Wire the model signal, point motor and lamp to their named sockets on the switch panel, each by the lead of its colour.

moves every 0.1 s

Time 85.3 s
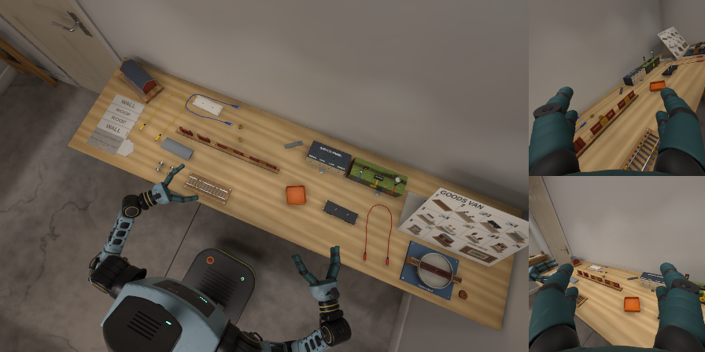C576 R542731245480507598597513519112t519434631i519566631m481566631r481434631e524787154 L427763311590507543538535414112t519566631i519434631m481434631r481566631e342792228

R499499499 L499500499
R499497499 L499497499
R499490499e500491500 L499490499e500491500
R499481499e500482500 L499480499e500482501
R499472499e501474500 L499472499e500474501
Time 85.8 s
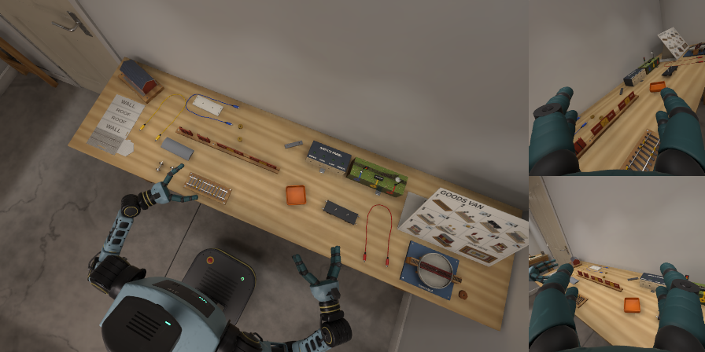C576 R542729245480507598597513519112t519434631i519566631m481566631r481434631e525785154 L427762311590507543538535414112t519566631i519434631m481434631r481566631e342790228

R499468499e503470500 L499468499e499472502
R499468499e503470500 L499469499e499472502
R499474499e499474500 L500474500e500473499
R499483499e495481500 L500483500e501478497
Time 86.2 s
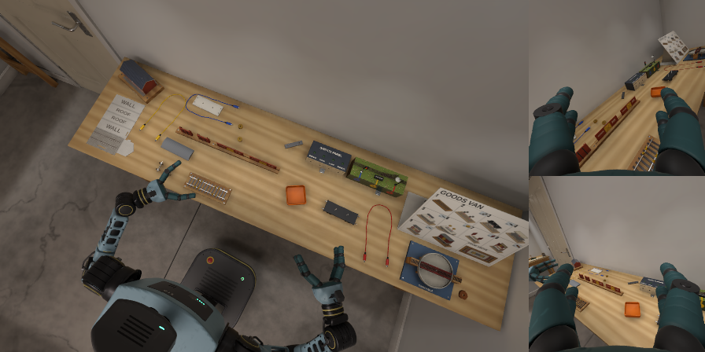C576 R542718245480507598597513519112t519434631i519566631m481566631r481434631e525775154 L427751311590507543538535414112t519566631i519434631m481434631r481566631e342781229

hold
hold
hold
hold
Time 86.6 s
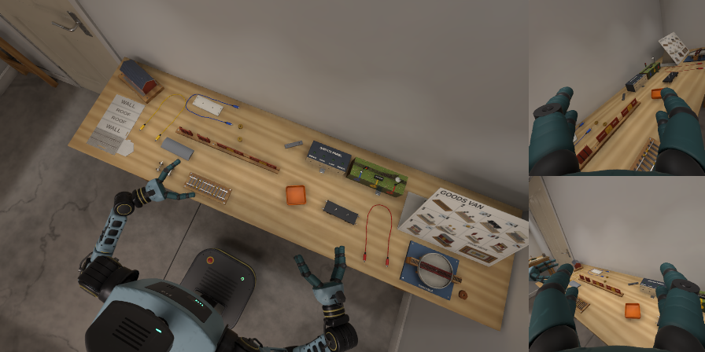C576 R542716245480507598597513519112t519434631i519566631m481566631r481434631e524773154 L427749311590507543538535414112t519566631i519434631m481434631r481566631e342778228

B501501500
B505504501
B512509502
B519515503
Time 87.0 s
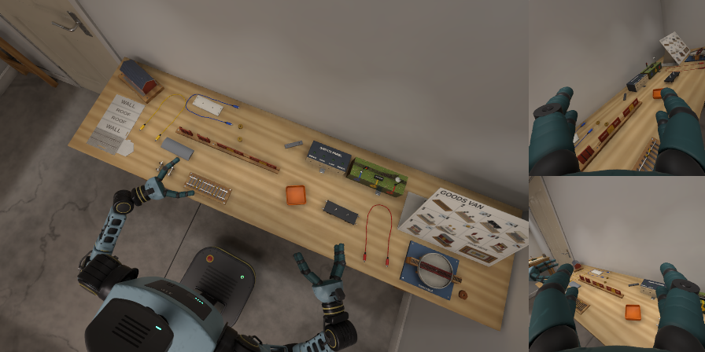C576 R541716246480507598597513519112t519434631i519566631m481566631r481434631e524773157 L427748313590507543538536415112t519566631i519434631m481434631r481566631e342778231

L498502504 B527521504
B534526505
B540530506
B544534507
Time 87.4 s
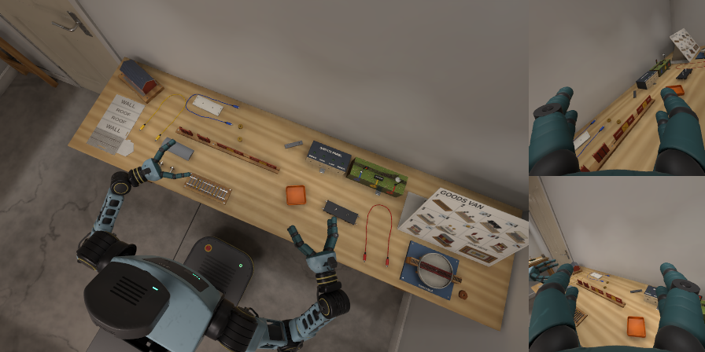C576 R537716269478507597597513521112t519434631i519566631m481566631r481434631e521773176 L421749334589507545540535415112t519566631i519434631m481434631r481566631e338778246

R500500501 B549538508
B552541508
B554542509
B555543509
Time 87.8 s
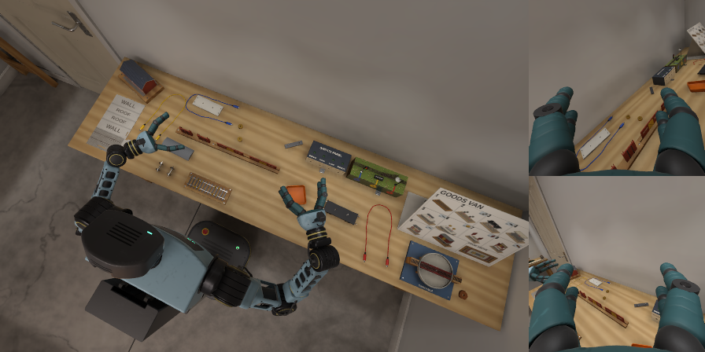C576 R531716296476507597596513523112t519434631i519566631m481566631r481434631e517773205 L414749358588507547541535416112t519566631i519434631m481434631r481566631e332778271

B556543509
B555543508
B553541508
B550539508
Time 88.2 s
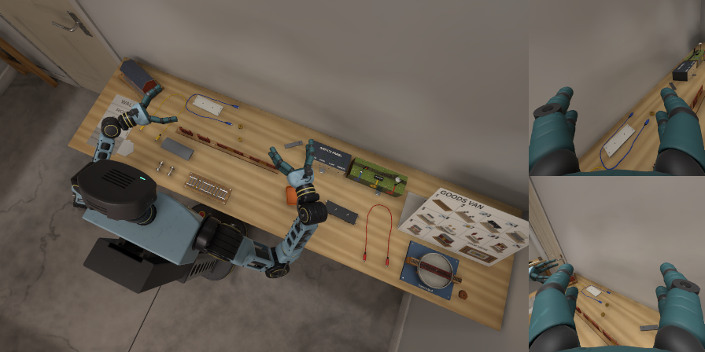C576 R521716332473507596596513526112t519434631i519566631m481566631r481434631e511773236 L403749390587507549544535417112t519566631i519434631m481434631r481566631e325778298

B546536508
B541532507
B536527506
B529522504
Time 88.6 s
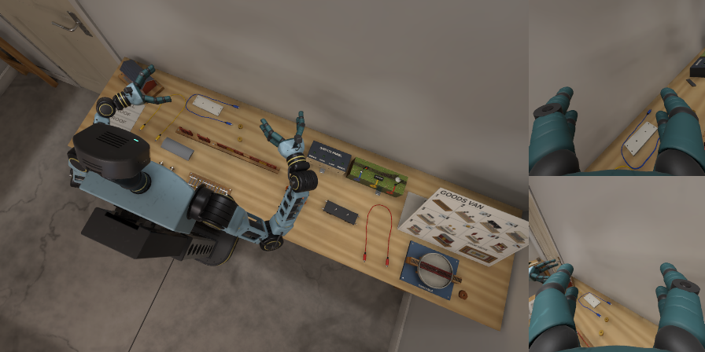C576 R515716355471507596595513528112t519434631i519566631m481566631r481434631e506773261 L395749411586507551545535418112t519566631i519434631m481434631r481566631e319777318

B522517503
B515512502
B508506501
hold
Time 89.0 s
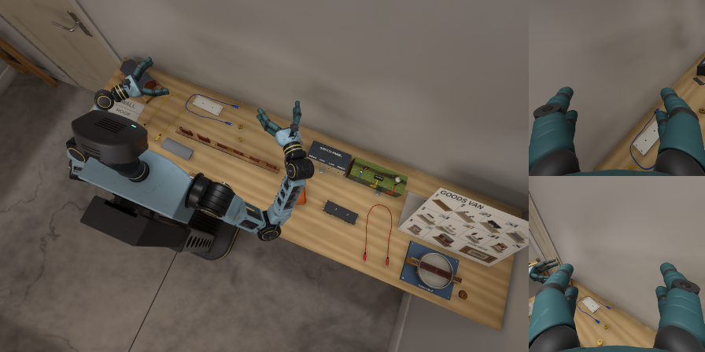C576 R512716362471507595595513528112t519434631i519566631m481566631r481434631e504773270 L392749418586507551546535418112t519566631i519434631m481434631r481566631e316777326

hold
hold
hold
hold
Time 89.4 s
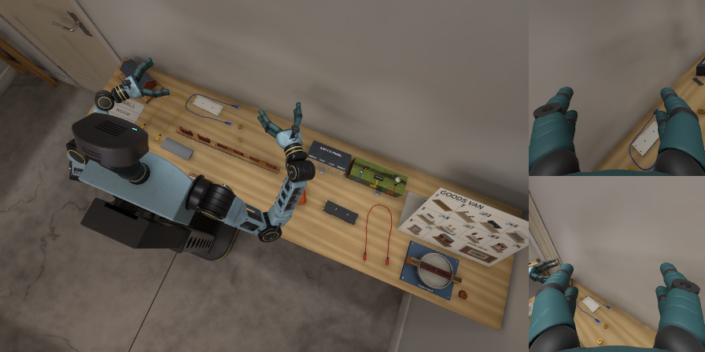C576 R513716361471507595595513528112t519434631i519566631m481566631r481434631e504773270 L393749417586507551546535418112t519566631i519434631m481434631r481566631e316778326

hold
hold
hold
hold
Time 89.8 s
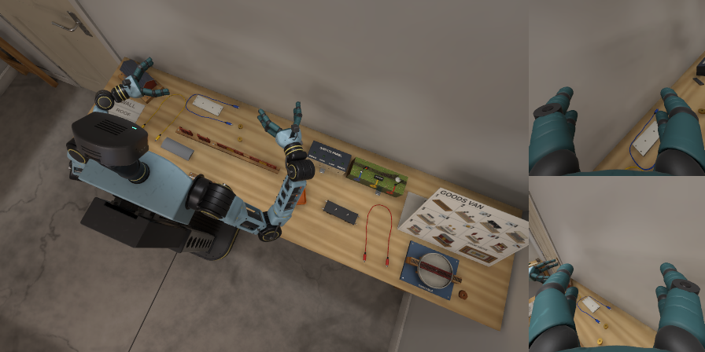C576 R513716362471507595595513528112t519434631i519566631m481566631r481434631e504773270 L393749417586507551546535418112t519566631i519434631m481434631r481566631e316778326

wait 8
R499499500t500502500i500498500m500498500r500502500
R499500501t500512500i500488500m500488500r500512500
hold
Rt500511500i500489500m500489500r500511500
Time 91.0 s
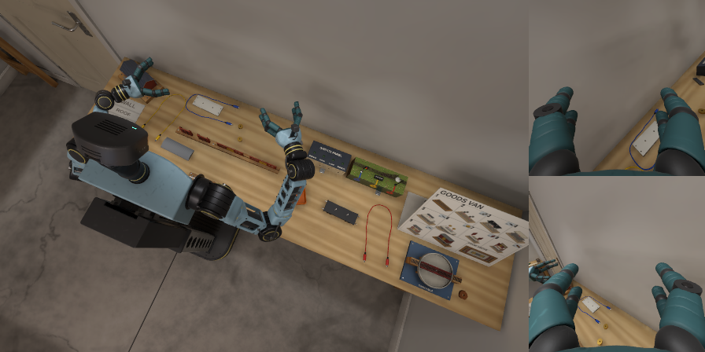C576 R513716362471507595595513528103t519441632i519560632m481560632r481440632e504773270 L393749417586507551546535418112t519566631i519434631m481434631r481566631e316778326

R499499499t500511499i500490499m500490499r500510499
Rt500511497i500489499m500489499r500511499
Rt500511492i500489495m500489495r500511495
Rt500516485i500488488m500488488r500512488
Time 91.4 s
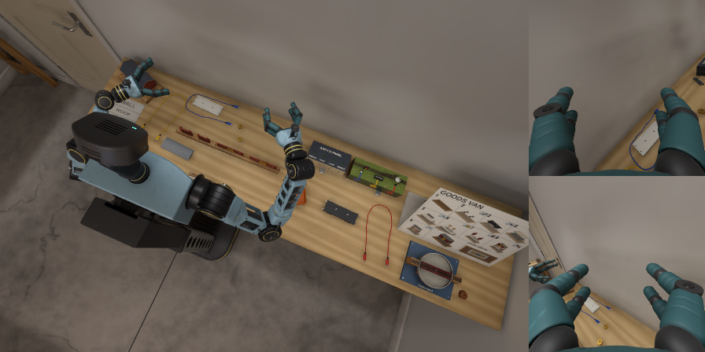C576 R513716362471507595595513528072t519457628i519545630m481545630r481455630e504773270 L393749417586507551546535418112t519566631i519434631m481434631r481566631e316778326

Rt500515483i500483482m500483482r500517482
Rt500512486i500486484m500486484r500514484
R498499498t500508491i500489488m500489488r500511488
Rt500509496i500492493m500492493r500508493
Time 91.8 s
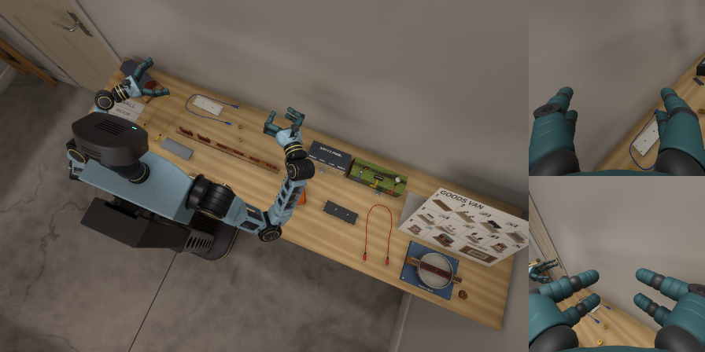C576 R513716362471507595595513528041t519473612i519530615m481530615r481470615e504773270 L393749417586507551546535418112t519566631i519434631m481434631r481566631e316778326

Rt500504498i500492496m500492496r500508496
Rt500505500i500492498m500492498r500508498
Rt500502499i500498499m500498499r500502499
Rt500510496i500491494m500491494r500509494
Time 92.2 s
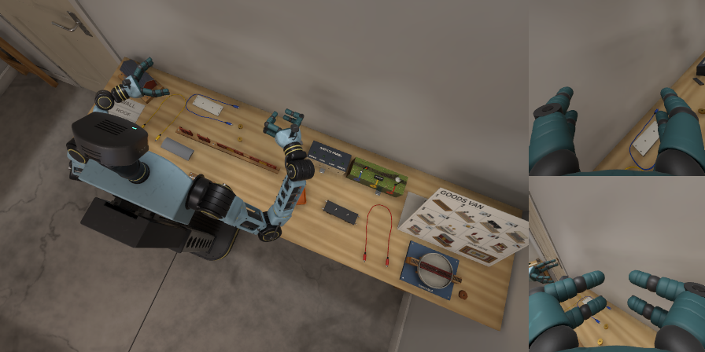C576 R513716362471507595595513528025t519480609i519521609m481521609r481479609e504773270 L393749417586507551546535418112t519566631i519434631m481434631r481566631e316778326

Rt500502499i500496498m500496498r500504498
R499499500500500501500t500499501i500499500m500499500r500501500
R496497502501499504500t500497502
R492493505503497510500i500502502m500502502r500498502
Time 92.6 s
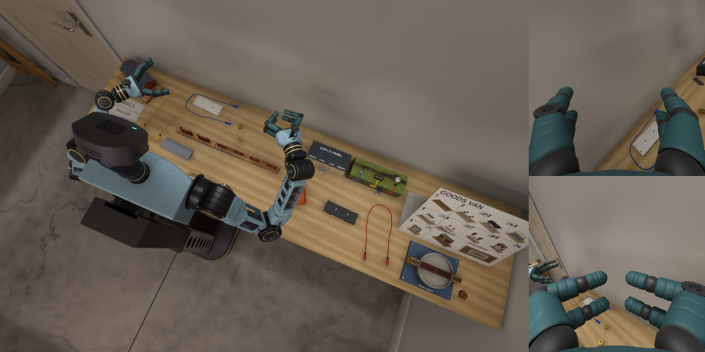C576 R513716362471507595595514528020t519481609i519518608m481518608r481482608e504773270 L393749417586507551546535418112t519566631i519434631m481434631r481566631e316778326

R487487510505495519500e498503506
R482481515507492529500e497505508
R478475519509489540500e496506511
R475470521509485551500e494508514
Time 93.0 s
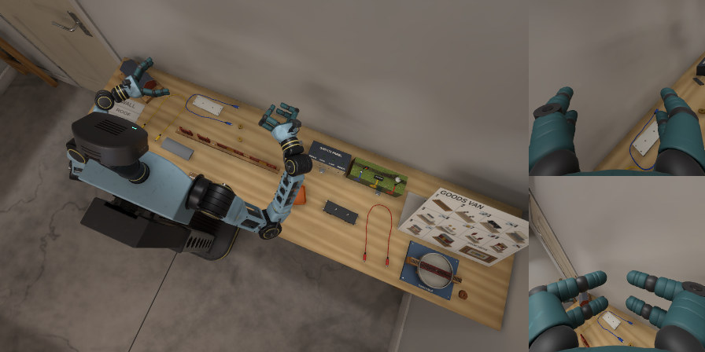C576 R507710367464491593585538537021t519482609i519519609m481519609r481481609e504774273 L393749417586507551546535418112t519566631i519434631m481434631r481566631e316777326

R475466523509481562500e492510518
R478464524507475572500e490511521
R482466526504470581500e489511524
R488471529501464589500e487511527
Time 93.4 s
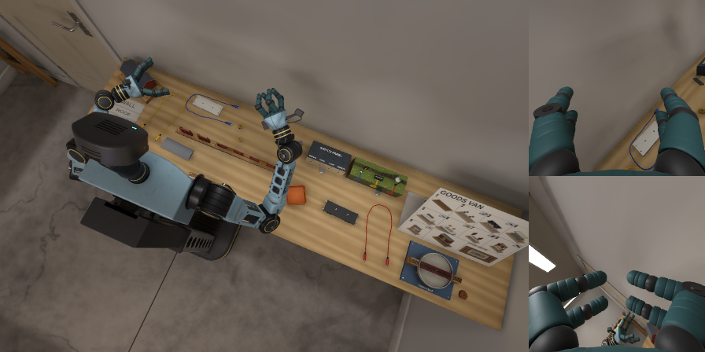C576 R500698375462455581525579556021t519482609i519519609m481519609r481481609e501777279 L393749417586507551546535418112t519566631i519434631m481434631r481566631e316778326

R492481535498458596500e486511529
R494496543494453602500e484510531
R490516554490449607500
R479538564486448611500e484506534
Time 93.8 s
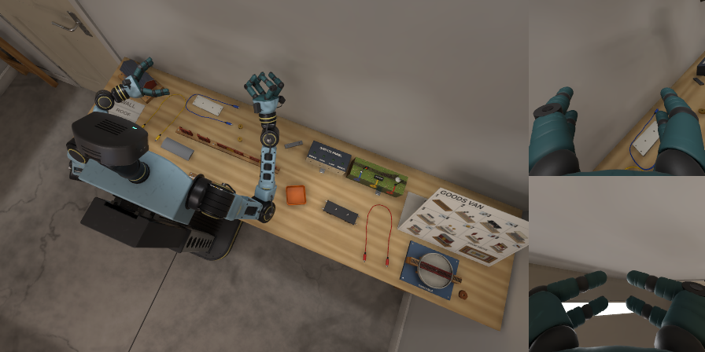C576 R498694388492431572418546535021t519482609i519519609m481519609r481481609e496780289 L393749417586507551546535418112t519566631i519434631m481434631r481566631e316778326

R461561574480449612500e486503537
R434583580470452610500e491496544
R403601581458457602500e499486554
R377612570446463586500e509472564
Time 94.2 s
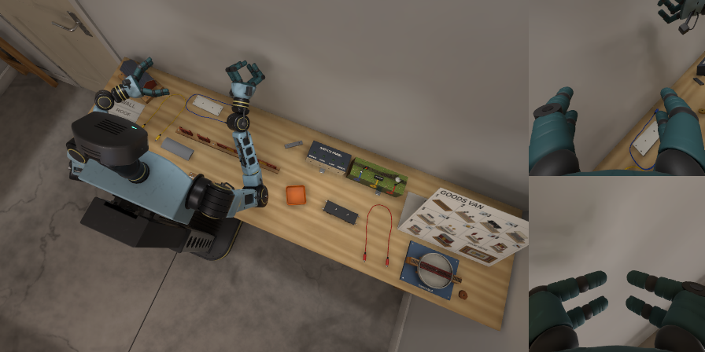C576 R481717414516464592427433487021t519482609i519519609m481519609r481481609e491780303 L393749417586507551546535418112t519566631i519434631m481434631r481566631e316777326

R367612547438469563500e516459569
R374604519438475541500e522447568
R393592493444480525500e524438561
R417581477452486517500e524433551
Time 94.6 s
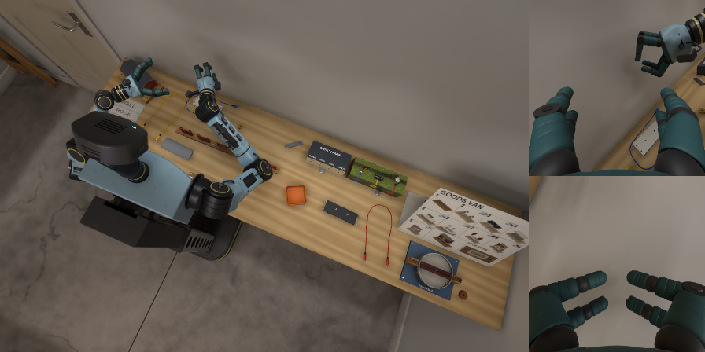C576 R443749426491524597476405521021t519482609i519519609m481519609r481481609e495767325 L393749417586507551546535418112t519566631i519434631m481434631r481566631e316778326

R444574469459492514500e523432540
R470569467464499513500e521434530
R495566469468506512500e519437521
R517560473470513510500e517441514
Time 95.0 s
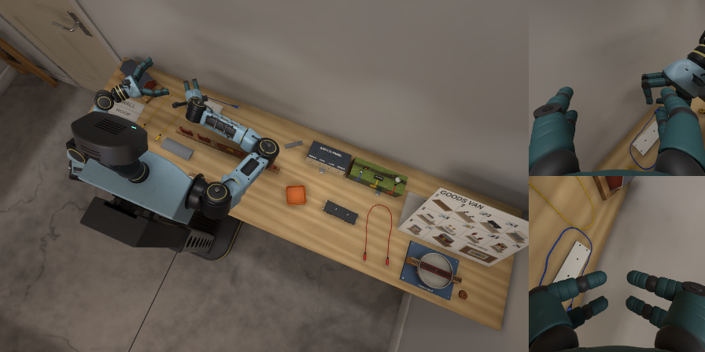C576 R423777415477563574489423563021t519482609i519519609m481519609r481481609e502746336 L393749417586507551546535418112t519566631i519434631m481434631r481566631e316778326

R534554477473518508500e514445509
R545545481477522506500e512449505
R550536485481524504500e508456503
R550527488484523503500e506461501
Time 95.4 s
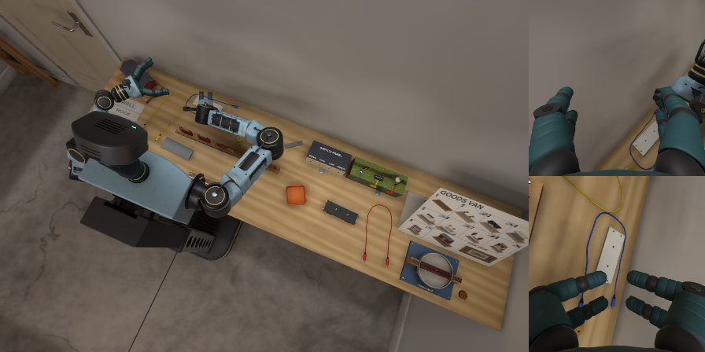C576 R435794409486580559511442581021t519482609i519519609m481519609r481481609e506730338 L393749417586507551546535418112t519566631i519434631m481434631r481566631e316777326

R546520490487521502500e504468500
R538513492491518502500e503475500
R528508494494514501500e502484499
R517504496e501490499
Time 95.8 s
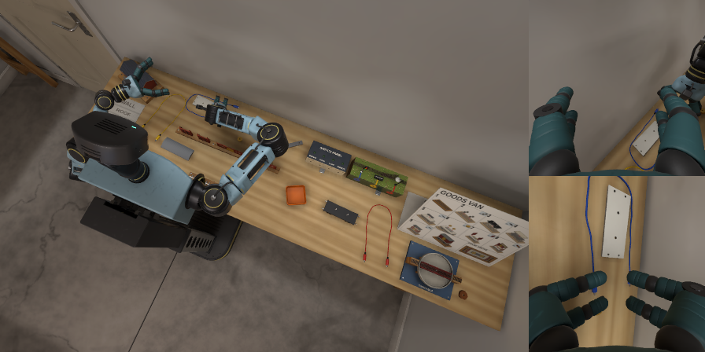C576 R449800406495586551530453583021t519482609i519519609m481519609r481481609e508721337 L393749417586507551546535418112t519566631i519434631m481434631r481566631e316777326

R508502498498504500500e500495500
hold
hold
hold
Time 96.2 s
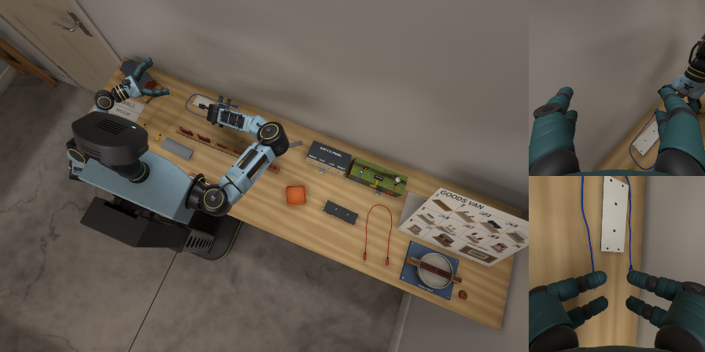C576 R451801406497587550533454582021t519482609i519519609m481519609r481481609e508719338 L393749417586507551546535418112t519566631i519434631m481434631r481566631e316778326

hold
hold
R501500498
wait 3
R500500499498500500500
R500502499496500500500
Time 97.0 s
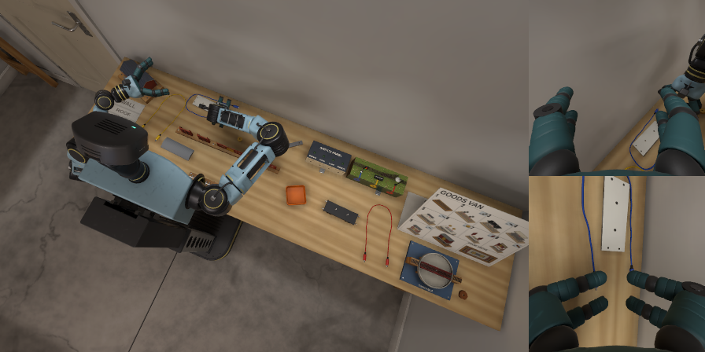C576 R451801406497587549533455583021t519482609i519519609m481519609r481481609e508720337 L393749417586507551546535418112t519566631i519434631m481434631r481566631e316778326

R500505499493500500500
R501508498489500500500
R501511498484500501500
R501514498481499501500
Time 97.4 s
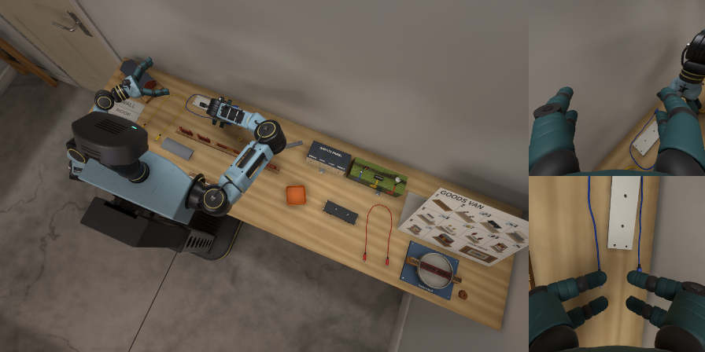C576 R451804405497593536533467588021t519482609i519519609m481519609r481481609e506720339 L393749417586507551546535418112t519566631i519434631m481434631r481566631e316778326

R499516498479499501500
R500517498479499501500
R499520497481500501500
R499522498484500501500e479516512
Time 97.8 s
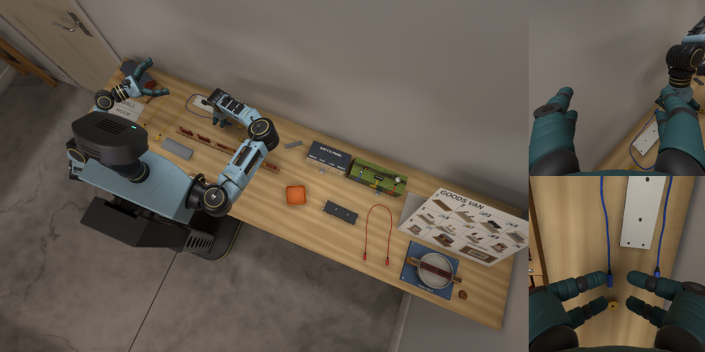C576 R451810405496599514532488594021t519482609i519519609m481519609r481481609e500724343 L393749417586507551546535418112t519566631i519434631m481434631r481566631e316778326

R499524497487500501500
R500523498490500501500
R501519498494500500500
R501514498497500500500
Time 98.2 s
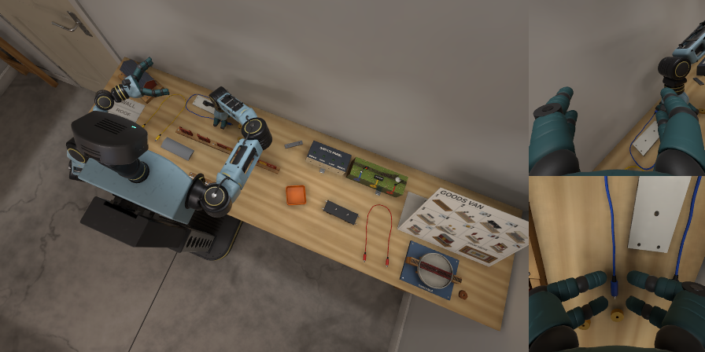C576 R451818404496600502532499595021t519482609i519519609m481519609r481481609e494730346 L393749417586507551546535418112t519566631i519434631m481434631r481566631e316777326

hold
hold
hold
hold
R501501499
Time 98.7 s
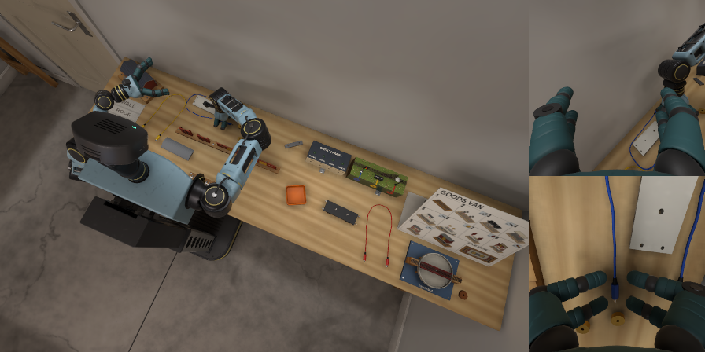C576 R451819404496600502532500595021t519482609i519519609m481519609r481481609e493731346 L393749417586507551546535418112t519566631i519434631m481434631r481566631e316777326

R501503498
R501505498
R500506497500499500500
R500506497
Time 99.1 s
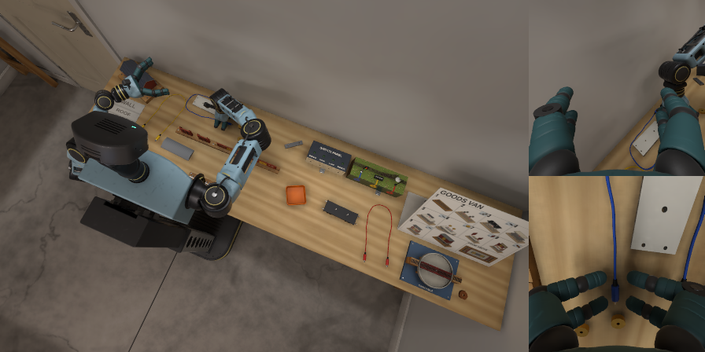C576 R451821404496600502532500595021t519482609i519519609m481519609r481481609e493732346 L393749417586507551546535418112t519566631i519434631m481434631r481566631e316777326

R501506497
R501506498
R501506498
R501507498
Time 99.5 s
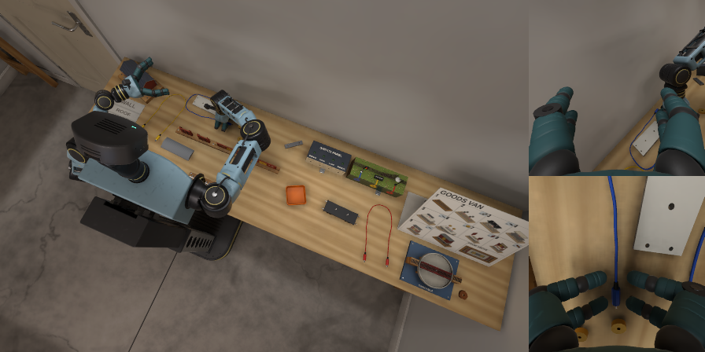C576 R451823403496600502531500595021t519482609i519519609m481519609r481481609e493733346 L393749417586507551546535418112t519566631i519434631m481434631r481566631e316777326

R501507498
R500507498
R500506498500500500500
R500505499
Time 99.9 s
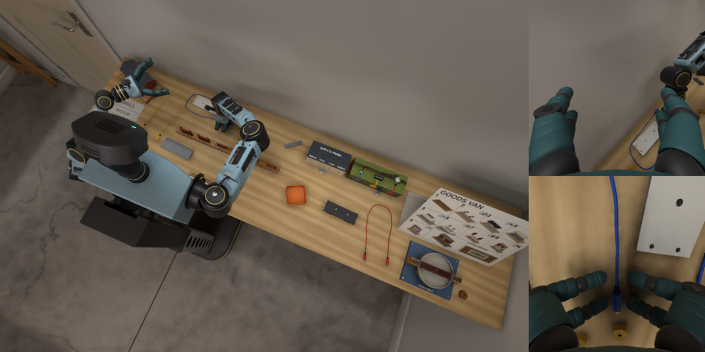C576 R451826403496600501531500595021t519482609i519519609m481519609r481481609e492735346 L393749417586507551546535418112t519566631i519434631m481434631r481566631e316777326

R500505499
R501505499
R501506499
R501507499
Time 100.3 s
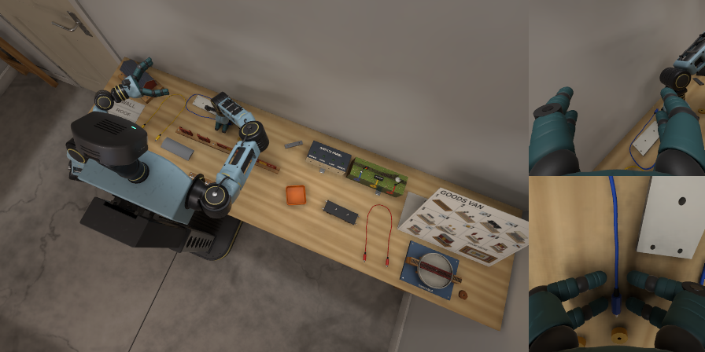C576 R451827403496600502532500595021t519482609i519519609m481518608r481482608e492736346 L392749417586507551546535418112t519566631i519434631m481434631r481566631e316777326

R501499499
Rm500500502r500500502
hold
Rr500500502
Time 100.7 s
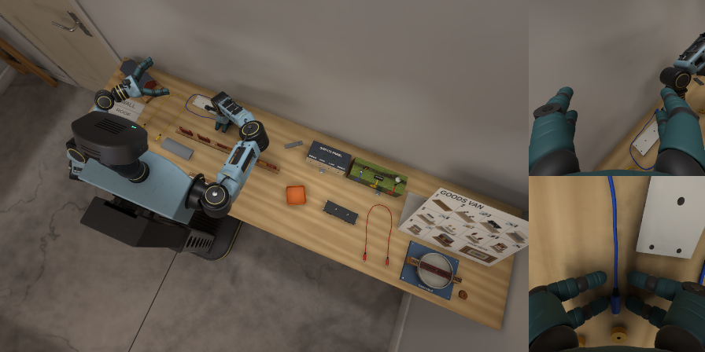C576 R451826403496600501532500595021t519482609i519519609m481518609r481482609e492736346 L393749417586507551546535418112t519566631i519434631m481434631r481566631e316777326

R500500498m500501502
hold
Rt500505500i500495500m500495500r500505500
Rr500505500
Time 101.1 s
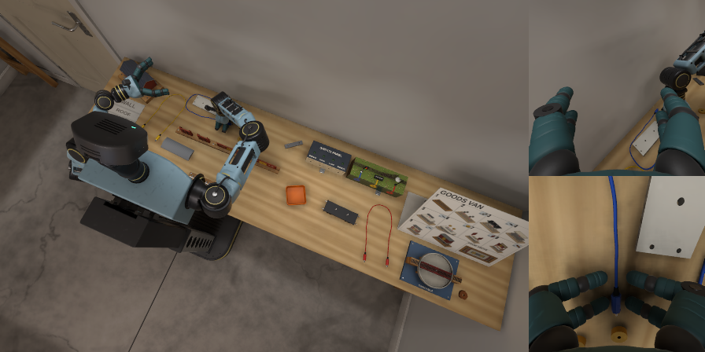C576 R451826403496600502532500595020t519482609i519518609m481518609r481483609e492735346 L393749417586507551546535418112t519566631i519434631m481434631r481566631e316777326

Ri500495500m500495500r500505500
Rt500505500i500495500m500495500r500505500
Rt500505500i500495500m500495500r500505500
Ri500495500m500501500r500499500
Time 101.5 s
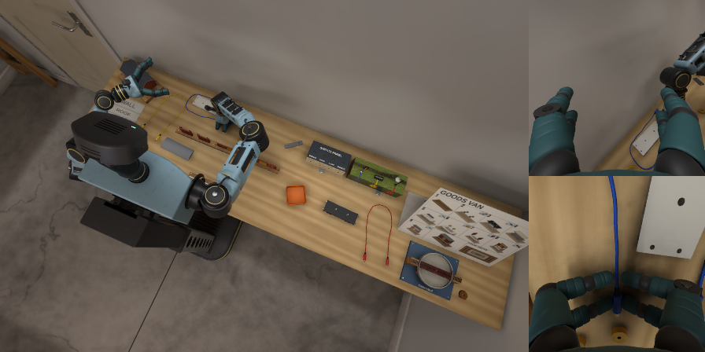C576 R451826403496600502532500595007t519489609i519512609m481512609r481488609e492735346 L393749417586507551546535418112t519566631i519434631m481434631r481566631e316777326

Rt500505500i500495500m500501500r500499500
Rt500505500i500495500
Rt500505500i500495500
Rt500501499i500497498m500496498r500504498
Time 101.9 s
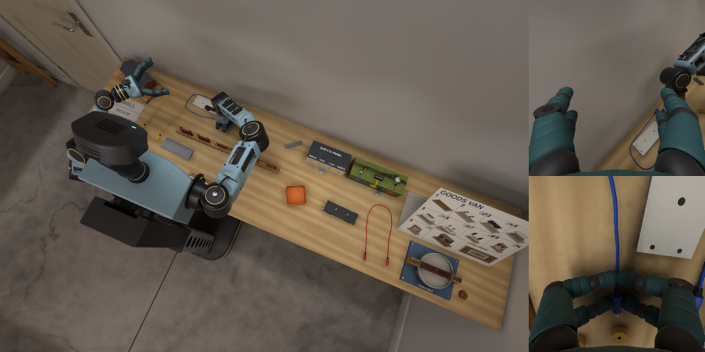C576 R451826403496600501532500595000t519494610i519507610m481513609r481487609e492736346 L393749417586507551546535418112t519566631i519434631m481434631r481566631e316777326

Rt500505495i500491493m500490494r500510494
Rt500508492i500486488m500484489r500515489
Rt500509492i500486487m500484488r500516488
Ri500486488m500485489r500515489
hold
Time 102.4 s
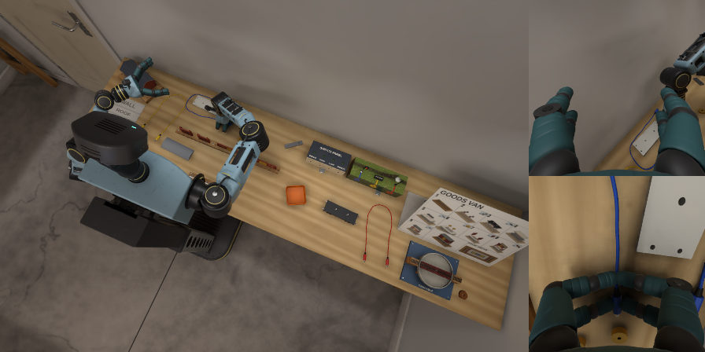C576 R451826403496600501532500595000t519494608i519506608m481510608r481489608e492736346 L393749417586507551546535418112t519566631i519434631m481434631r481566631e316777326

hold
R500495498
R500490498
R500482498502500500500
R500475498505500500500
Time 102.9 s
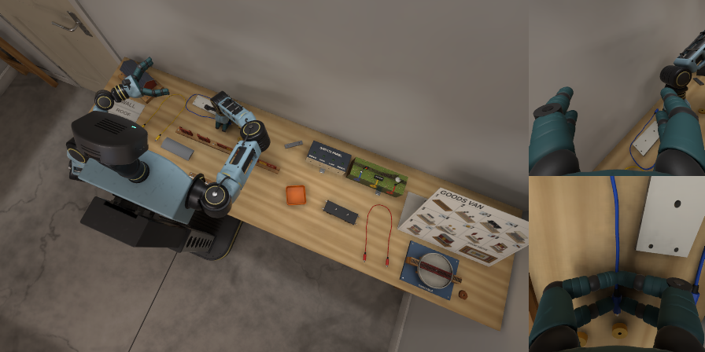C576 R451824403496600502531499595000t519494608i519506608m481510608r481489608e493734346 L393749417586507551546535418112t519566631i519434631m481434631r481566631e316777326

R500471498510500501500
R499469499514500501500
R497469500519500502500e524475488
R495470501522500502500 Le500500501
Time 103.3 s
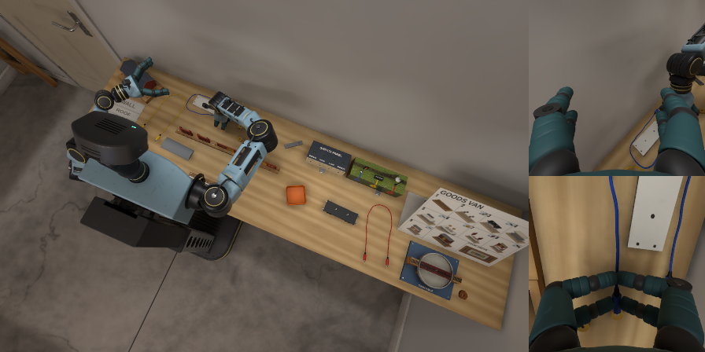C576 R451814403495599516531486594000t519494608i519506608m481510608r481489608e500727343 L393749417586507551546535418112t519566631i519434631m481434631r481566631e316778326

R492470503523500502500
R488469504523500503500
R484464506521500504500
R480458508518499504500
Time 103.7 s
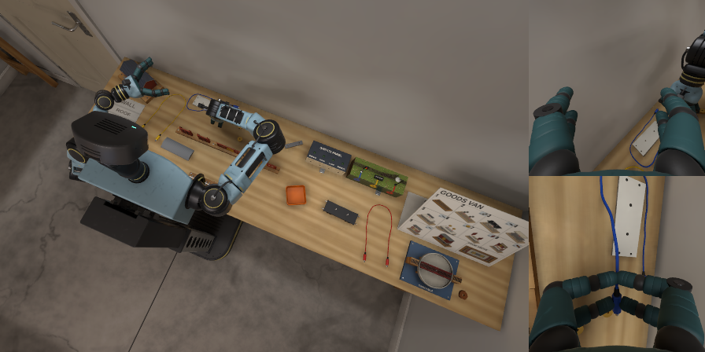C576 R448805405493592538532466588000t519494608i519506608m481510608r481489608e505720340 L393749417586507551546535418112t519566631i519434631m481434631r481566631e316777326

R477450510512499504500
R473444512508499504500e493478504
R471439512504499504500e489473506
R469436513502499504500
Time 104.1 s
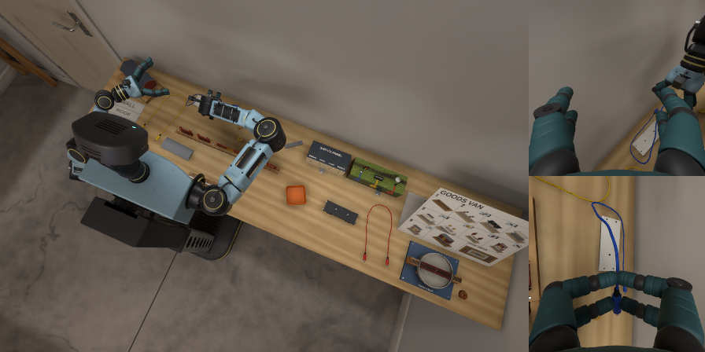C576 R440789409488585551533455583000t519494608i519506608m481510608r481489608e505714340 L393749417586507551546535418112t519566631i519434631m481434631r481566631e316778326

R469435513501499503500
R469435513500499503500
R469435513500499504500e480477508
R469434513501499504500e478475507
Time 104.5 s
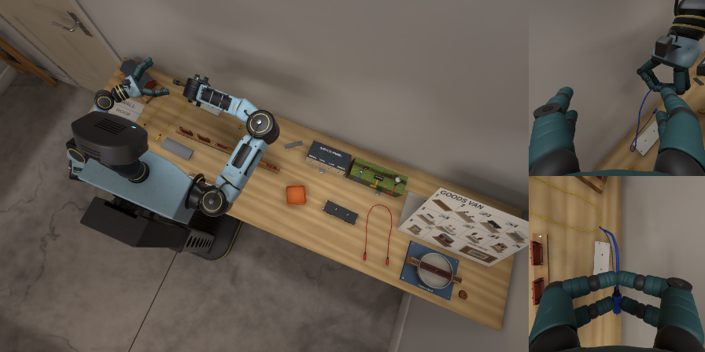C576 R429765414484584551534456583000t519494608i519506608m481510608r481489608e499706342 L393749417586507551546535418112t519566631i519434631m481434631r481566631e316777326

R469435513501499504500e476476507
R469435512501499503500
R469435512501499503500
R470435512501499503500
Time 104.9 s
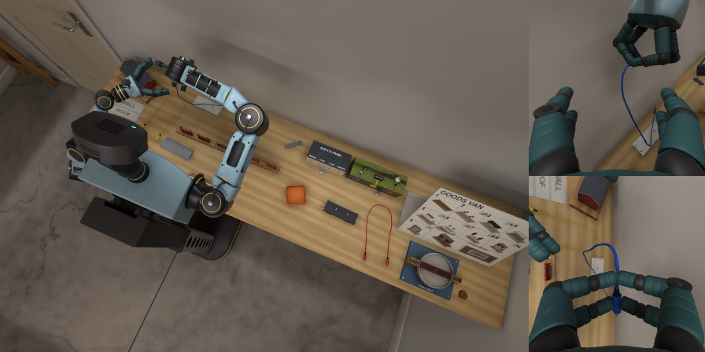C576 R418744419481584551535457583000t519494608i519506608m481510608r481489608e490698345 L393749417586507551546535418112t519566631i519434631m481434631r481566631e316777326

R474438511501499503500
R482443508e474482502
R499453502e487483497
R517465496501500499500e504486492
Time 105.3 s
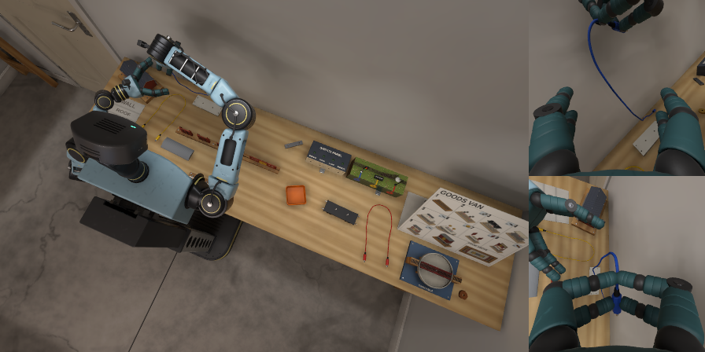C576 R411726422479583551535458583000t519494608i519506608m481510608r481489608e482692346 L392749417586507551546535418112t519566631i519434631m481434631r481566631e316777326

R538479488501501497500e524491486
R554489483500502495500e537495481
R564497479500502494500e545498476
R569500478500502493500e546500473
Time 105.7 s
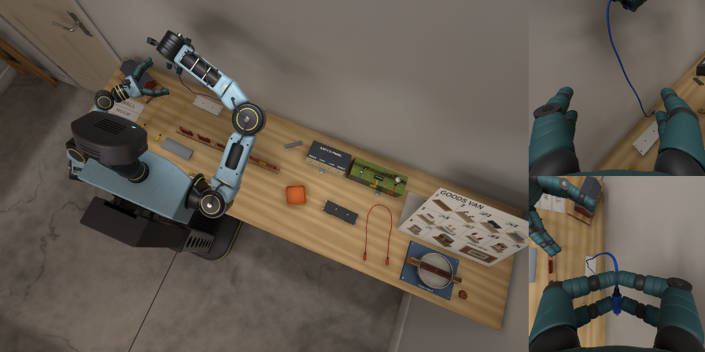C576 R423719419482583552535456583000t519494608i519506608m481510608r481489608e492690340 L393749417586507551546535418112t519566631i519434631m481434631r481566631e316777326

R570502477500502492500e545502470
R571502476500502491500e543504467
R570502476500503491500e539505466
R571502476499503491500e536506465
